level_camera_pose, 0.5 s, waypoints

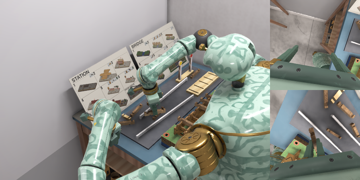R 43 914 1086, 13 99 3, -21 -1 98, 11. L -155 833 782, -15 98 14, 66 0 75, 110. Base. Camera 1037, -3 59 81, 100 5 0
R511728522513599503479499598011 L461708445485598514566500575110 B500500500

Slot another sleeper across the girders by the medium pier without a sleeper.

R537718518513599495535500594008
